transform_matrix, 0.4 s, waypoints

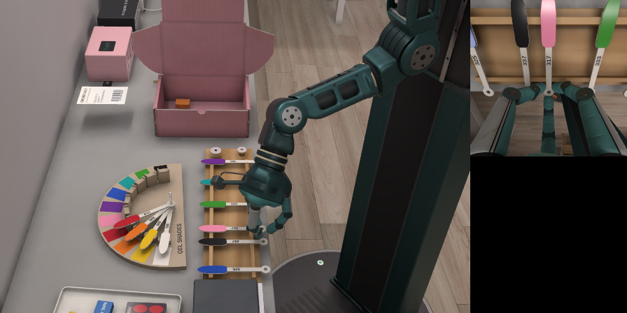R 325 -10 26, 0 0 -100, -90 -44 0, 15, tips 0 -15 153, 14 8 153, -14 8 153. Base. Camera 869 624 897, -46 -62 -64, -82 58 3
matrix: 0.441 -0.897 0.003 0.325 -0.897 -0.441 0.003 -0.010 -0.001 -0.004 -1.000 0.026; gripper: 0.015; thumb: 0.000 -0.015 0.153; index: 0.014 0.008 0.153; middle: -0.014 0.008 0.153
base: 0.000 0.000 0.000

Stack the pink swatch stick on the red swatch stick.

matrix: 0.442 -0.897 0.007 0.325 -0.897 -0.441 0.003 -0.010 0.000 -0.008 -1.000 0.029; gripper: 0.000; thumb: 0.000 -0.011 0.151; index: 0.008 0.005 0.150; middle: -0.009 0.006 0.151
